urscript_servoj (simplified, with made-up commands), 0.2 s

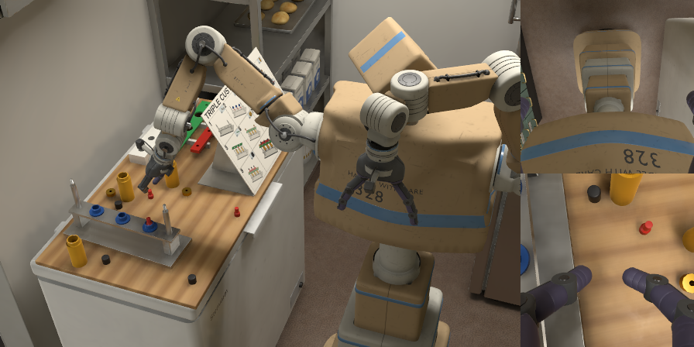R joints 22 132 -71 122 -46 -13 -71, 53 -701 146, -12 -47 -88, -97 24 1, 25, tips 0 -21 146, 0 20 147. L joints 167 -14 -126 77 -28 83 -63, 284 -9 434, 0 0 -100, 0 -100 0, 126, tips 0 75 146, 0 -74 147. Torso joints 542. Base. Camera 1335 195 1390, -72 -31 -63, -36 93 -5
right: servoj([0.3826, 2.2981, -1.2379, 2.1264, -0.7978, -0.2315, -1.2358])
right: rq_move(205)
right: set_thumb([0.000, -0.021, 0.146])
right: set_index([0.000, 0.020, 0.147])
left: servoj([2.9151, -0.2379, -2.2033, 1.3431, -0.4897, 1.4545, -1.0999])
left: rq_move(0)
left: set_thumb([0.000, 0.075, 0.146])
left: set_index([0.000, -0.074, 0.147])
set_torso([0.542])
set_base([0.000, 0.000, 0.0000])

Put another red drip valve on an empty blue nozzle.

right: servoj([0.3944, 2.2351, -1.3531, 2.0327, -0.7516, -0.2652, -1.2115])
right: set_index([0.000, 0.021, 0.147])
left: servoj([2.9155, -0.2397, -2.2025, 1.3412, -0.4899, 1.4556, -1.0990])
